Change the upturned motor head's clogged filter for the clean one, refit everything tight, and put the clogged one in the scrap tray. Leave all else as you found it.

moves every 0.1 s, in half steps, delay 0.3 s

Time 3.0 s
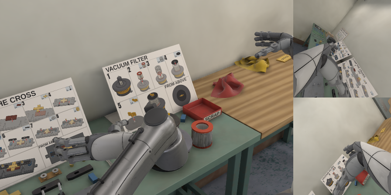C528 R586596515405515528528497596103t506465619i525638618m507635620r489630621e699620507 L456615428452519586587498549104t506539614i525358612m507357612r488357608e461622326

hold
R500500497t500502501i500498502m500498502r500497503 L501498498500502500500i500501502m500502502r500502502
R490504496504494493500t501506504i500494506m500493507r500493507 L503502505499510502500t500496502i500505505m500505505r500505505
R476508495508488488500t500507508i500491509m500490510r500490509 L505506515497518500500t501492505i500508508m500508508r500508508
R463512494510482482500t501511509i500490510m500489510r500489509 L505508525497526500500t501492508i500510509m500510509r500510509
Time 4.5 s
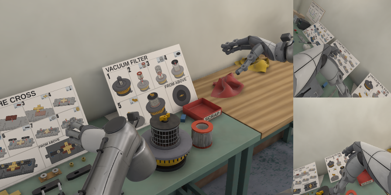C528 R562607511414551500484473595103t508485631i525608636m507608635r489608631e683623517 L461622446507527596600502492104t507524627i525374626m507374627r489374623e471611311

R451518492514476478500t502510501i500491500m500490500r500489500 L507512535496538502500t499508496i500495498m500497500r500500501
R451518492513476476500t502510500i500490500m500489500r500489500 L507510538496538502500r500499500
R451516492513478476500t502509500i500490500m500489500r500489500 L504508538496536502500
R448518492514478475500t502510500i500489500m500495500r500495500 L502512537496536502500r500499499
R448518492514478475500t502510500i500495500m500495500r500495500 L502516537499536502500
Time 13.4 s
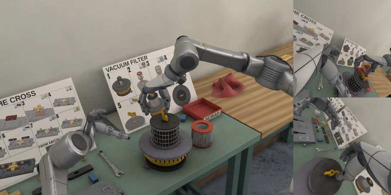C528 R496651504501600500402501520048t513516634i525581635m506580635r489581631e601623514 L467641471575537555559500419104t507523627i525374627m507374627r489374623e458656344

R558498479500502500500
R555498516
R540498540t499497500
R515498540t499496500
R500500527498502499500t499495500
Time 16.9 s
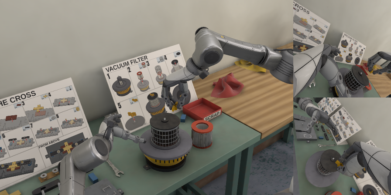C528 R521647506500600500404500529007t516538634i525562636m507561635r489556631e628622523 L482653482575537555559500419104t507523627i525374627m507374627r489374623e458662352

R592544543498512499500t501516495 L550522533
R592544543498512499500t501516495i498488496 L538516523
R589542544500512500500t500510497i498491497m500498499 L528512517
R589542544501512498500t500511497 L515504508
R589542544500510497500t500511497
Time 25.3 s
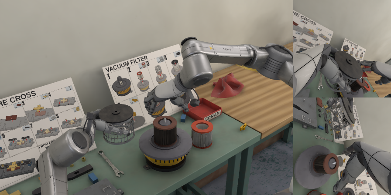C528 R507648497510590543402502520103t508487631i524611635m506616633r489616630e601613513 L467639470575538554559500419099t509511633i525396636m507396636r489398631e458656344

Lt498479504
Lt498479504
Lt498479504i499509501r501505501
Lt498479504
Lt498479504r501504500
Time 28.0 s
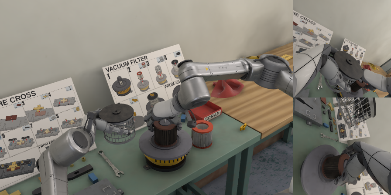C528 R507664497508590544402499519079t511502633i525597635m506598635r489594631e602622515 L468638471575538554559500419097t509510633i525397636m507397636r489399631e458655344

Rt501521500i499488500 Lt496481503
Rt501520500 Lt496481503
Rt501521499 Lt496481503
R503486500t501521499 Lt496480503
R503466500t501521499e497492497 Lt496481503
R503438500t500520499e498476496 Lt496481503
R504416498t500520499e497460492 Lt496481503
R504400498t500520500e496450489 Lt496481503
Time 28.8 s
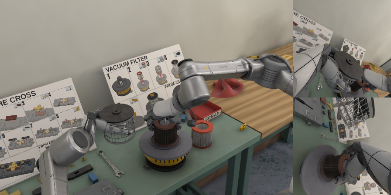C528 R506661497508590544402499519077t511504634i525597635m506598635r489594631e602620514 L467639471575538554559500419097t509510633i525397636m507397636r489399631e458655344

R507396501t500520500e498448487 Lt496481503
R526418512500504500500t500520500 Lt496481503
R557460529500510500500t500520499 Lt496481503
R579498540500516500500t500520499 Lt496481503
R588522545500518500500t500520499 Lt496481503
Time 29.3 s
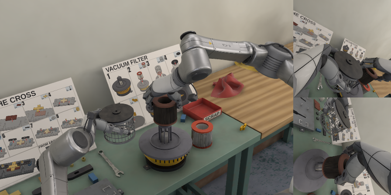C528 R509638498509590543402500520077t511504634i525596635m506598635r489594631e604608513 L467638470575538554559500419097t509510633i525397636m507397636r489399631e458655344

R588536545500516500500t500520499 Lt495481503
R587538544500516500500t500520500e571530528 Lt495481503
R587538544501518498500t500520500 Lt495481503
R587540547500518497500t500520500 Lt495481503
R587540547498516499500t500520499 Lt495481503
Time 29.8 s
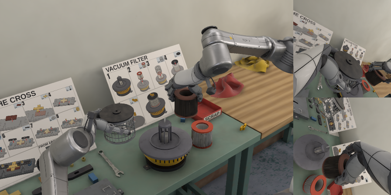C528 R531643509514590542406498534077t511504634i525596635m506598635r489594631e623611520 L468638471575538554559500419097t509510633i525397636m507397636r489399631e458655344

R587538544500516500500t500520499 Lt495481503
R587536544500516500500t500520499i500489500 Lt495481503
R587536544498516499500t500520499 Lt495481503
R582546543500516497500t500520500 Lt495481503
R572560536501516498500t500520500i499489500 Lt495481503
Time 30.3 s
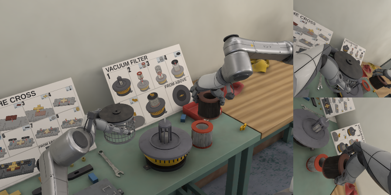C528 R554654522520590539412498548077t511504634i525596635m506598635r489594631e646616524 L468638471575538554559500419097t509510633i525397636m507397636r489399631e458655344

R553572528500512500500t500520500 Lt495481503
R529584515t500520499 Lt495481503
R514582505t500520499 Lt495481503
R506570500t499520499 Lt495481503
R503552497t499520499 Lt495481503
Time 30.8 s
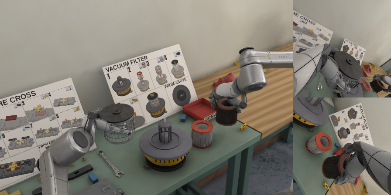C528 R570672530525590537418499558077t511504634i525596635m506598635r489594631e661623523 L468638471575538554559500419097t509510633i525397636m507397636r489399631e458655344

R503536497t499520499 Lt495481503r501504501
R501522498t500510500i499494500m500497500r500499500 Lt495481503
R501508498t500500501i500499500m500499500r500499500 Lt495481503
Rt500499500i500501500m500501500r500501500 Lt495481503r500503500
Lt495481503r500502500
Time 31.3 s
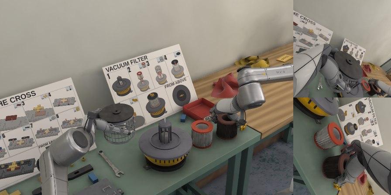C528 R570685530525590537418499558077t511504634i525597635m506598635r489594631e662630524 L468638471575538554559500419097t509510633i525397636m507397636r489399632e458655344

Ri500501500m500502500r500502500 Lt495481503
Rt500499500i500502500m500502500r500502500 Lt495481503r500503500
Rt499496500i500505500m500505500r500505500 Lt495481503
Rt499492500i500508500m500508500r500511500 Lt495481503
Rt499492500i500509500m500509500r500511500 Lt495481503r500504500
Rr500509500 Lt495481503
Rt500499500 Lt495481503
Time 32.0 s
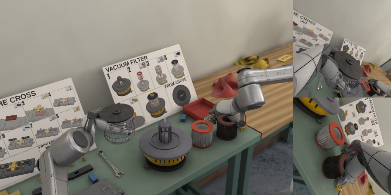C528 R570686530525590537418499558090t510497634i525603636m506604636r489602631e662630524 L468638471575538554559500419097t509510633i525397636m507397636r489398632e458655344

Lt495481503
Lt495481503
Lt495481503
Lt495481503
Lt495481503
Lt495481503
R503488500 Lt495481503
R503466500e500494500 Lt495481503
R495442496t500497499i500503499m500503499r500503500 Lt495481503
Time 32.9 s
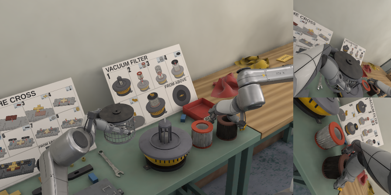C528 R570686530525590537418499558101t509493634i525609635m506610636r488610632e661630524 L468638471575538554559500419097t509510633i525397636m507397636r489399632e458655344

R482422490t499494498i500506498m500506498r500506498 Lt495481503
R455430479 Lt495481503
R425460467497500500500 Lt495481503
R412486463 Lt495481503
R417496465499500502500 Lt495481503
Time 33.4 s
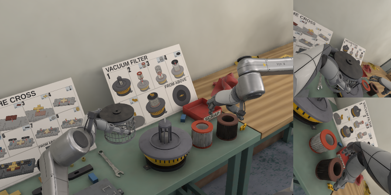C528 R565671528524590537418499558103t508488632i525614634m507615634r488615630e656625524 L468638471575538554559500419097t509510633i525397636m507397636r489399632e458655344

R433498471 Lt495481503
R453500478499500502500 Lt495481503
R473500485 Lt495481503
Lt495481503
R501498498 Lt495481503
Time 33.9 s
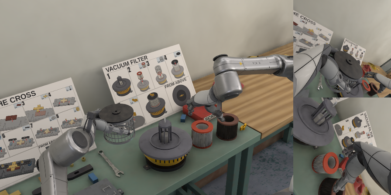C528 R545670520525591534419500558103t508486632i525615634m507616634r488616630e633625524 L467639471575538554559500419097t509510633i525397636m507397636r489399632e458655344

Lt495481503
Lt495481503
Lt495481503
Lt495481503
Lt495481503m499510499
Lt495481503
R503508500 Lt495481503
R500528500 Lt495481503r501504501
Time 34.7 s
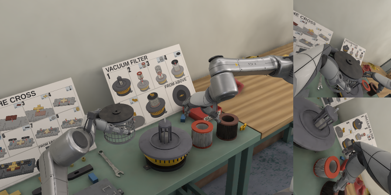C528 R543670519524591534418500558103t508486632i525615634m507616634r488616630e631625524 L468638471575538554559500419097t509510633i525397636m507397636r489399632e458655344

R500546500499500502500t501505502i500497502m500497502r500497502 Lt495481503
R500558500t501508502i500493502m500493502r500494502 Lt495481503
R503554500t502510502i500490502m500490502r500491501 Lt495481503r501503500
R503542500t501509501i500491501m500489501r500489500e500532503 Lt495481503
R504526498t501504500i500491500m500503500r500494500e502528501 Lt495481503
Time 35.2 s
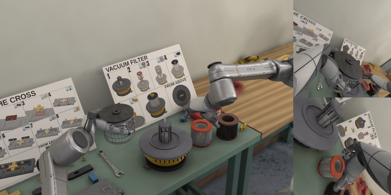C528 R543679519524591534418500558103t509491633i525612635m506613635r488613631e631630524 L468638471575538554559500419097t509510633i525397636m506397635r489399632e458655344

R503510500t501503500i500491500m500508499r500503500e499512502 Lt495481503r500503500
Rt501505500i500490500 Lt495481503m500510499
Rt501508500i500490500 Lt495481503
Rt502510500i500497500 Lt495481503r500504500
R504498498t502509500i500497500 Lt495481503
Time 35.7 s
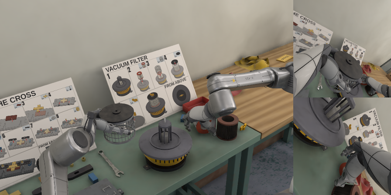C528 R543686519524591534418500558087t510501634i525595636m506613635r488609631e631634524 L468639471575538554559500419097t509510633i525397636m506397635r489399632e457656344

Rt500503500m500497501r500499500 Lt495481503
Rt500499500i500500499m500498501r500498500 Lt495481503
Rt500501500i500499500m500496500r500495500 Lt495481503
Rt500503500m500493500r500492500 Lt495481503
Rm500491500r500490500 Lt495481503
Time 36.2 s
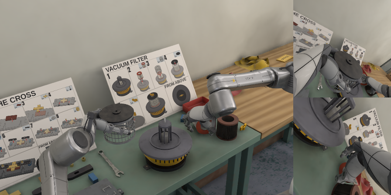C528 R543685519524591534418500558074t512510634i525589636m506612636r488609631e631634524 L468638471575538554559500419097t509510633i525397636m506397635r489399631e457656344

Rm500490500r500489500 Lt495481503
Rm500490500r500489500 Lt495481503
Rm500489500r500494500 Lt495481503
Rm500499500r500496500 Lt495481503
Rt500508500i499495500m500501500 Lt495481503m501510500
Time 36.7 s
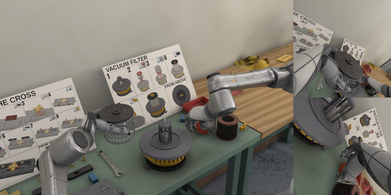C528 R543685519524591534418500558064t512513634i525589636m506599635r488594631e631634524 L468638471575538554559500419097t509510633i525397636m506397635r489399631e457656344

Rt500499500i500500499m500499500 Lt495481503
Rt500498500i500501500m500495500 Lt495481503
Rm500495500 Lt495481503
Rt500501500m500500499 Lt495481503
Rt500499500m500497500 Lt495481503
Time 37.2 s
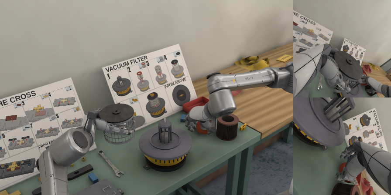C528 R543685519524591534418500558060t513514634i525588635m506593636r488590631e631634524 L468638471575538554559500419097t509510633i525397636m507397635r489399631e457656344

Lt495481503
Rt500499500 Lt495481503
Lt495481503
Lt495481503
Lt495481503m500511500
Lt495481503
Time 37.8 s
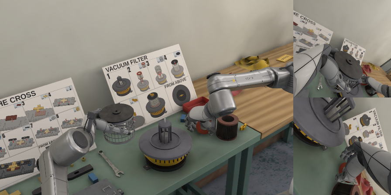C528 R543685519524591534418500558059t512513634i525589636m506588635r488590631e631634524 L468638471575538554559500419097t509510633i525397636m507397635r489399631e457656344

Lt495481503
Lt495481503
Lt495481503
R503488500 Lt495481503
R503468500 Lt495481503
R503444503t499497500i500503500m500504500r500503500 Lt495481503
R503422508t499493500i500507500m500507500r500506500 Lt495481503
R505424512499506502500t498490500i500510500m500510500r500509500 Lt495481503
R505454512499522504500t498489500i500511500m500510500r500510500 Lt495481503
R504482511499532507500t498490500i500510500m500511500r500511500 Lt495481503
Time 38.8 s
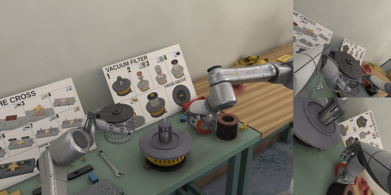C528 R543674520524591534418500558065t512510634i525592636m506592636r488593631e632628524 L468638471575538554559500419097t509510633i525397636m507397635r489399631e457656344

R504492511499536507500t498490500i500510500m500511500r500510500 Lt496481503
R504494511499536507500t499490498i500508499m500511499r500511500 Lt496481503
R504494511499536507500t499492498i500508498m500508499r500509499e476490495 Lt496481503
R505494512499536507500m500505499e475472492 Lt496481503
R504494514500536506500e478468492 Lt496481503
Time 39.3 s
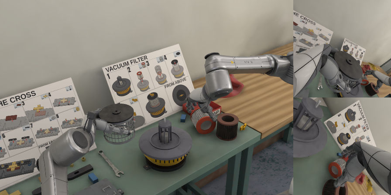C528 R543668523527593525437497578100t509493634i525610636m506610635r488610631e628624523 L467639471575538554559500419097t509510633i525397636m507397635r489399631e457656344

R505494515500534506500e477470490 Lt496481503
R505496515499534507500e481474491 Lt496481503
R507496517499536507500e479474490 Lt496481503i500509501
R507496517499536507500e479476490 Lt496481503
R507498517499536507500e482476490 Lt496481503
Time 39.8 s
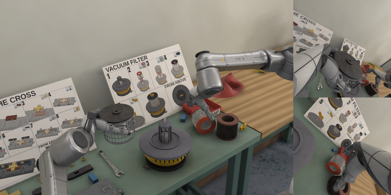C528 R544667527527595515467494594103t509488632i525614634m506615635r488615630e622616521 L467638471575538554559500419097t509510633i525397636m507397635r489399631e457656344

R507498517499536507500e482480490 Lt496481503
R504498517501534508500e479482490 Lt496481503
R505498515499534507500e479484490 Lt496481503r500505501
R507496517499536507500e481482489 Lt496481503
R507498517499536507500e481484489 Lt496481504i500508501r500504501
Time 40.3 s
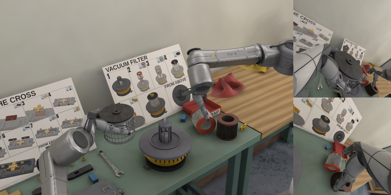C528 R545667531524597505501494600103t509488632i525614634m506615634r488615630e618610518 L468638471575538554559500419097t509510633i525398636m507397635r489399631e457656344

R507498517499534507500e482484490 Lt496481504r500503500
R507500517498534509500e482486490 Lt496481504m499510500
R507498517499536510500e482488490 Lt497480504r500502500
R508500515499536507500e479492490 Lt497480504r500503500
R508500515499536507500e479492490 Lt497480504
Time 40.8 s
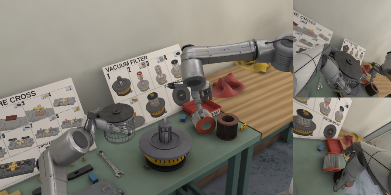C528 R545667536518598497534497594103t509488632i525614634m506615634r488615630e614605516 L468638471575538554559500419101t508513632i525397636m507396636r489398632e457656344

R508500515499534507500e481494491 Lt497481503r500504501
R507500517499534507500e482494490 Lt497481503i500509501
R507500517499536507500e482496490 Lt497482503
R508500515499536507500e481498491 Lt496482503r500503500
R508500515498536509500e482500493 Lt497482503
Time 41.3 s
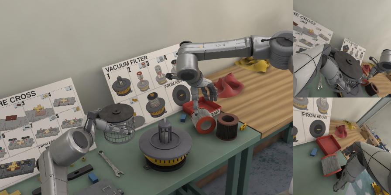C528 R546668540509599491564501577103t509488632i525614634m506615634r488615630e611601513 L468638471575538554559500419097t509510633i525397636m507396636r489398632e457656344

R507502514498534509500e486506495 Lt497482503m500511499
R508502515499534507500e487510497 Lt497482503
R508502515499536507500e484510497 Lt497482503
R508502515499536507500e484512497 Lt497481503
R508500512499534507500 Lt497481503
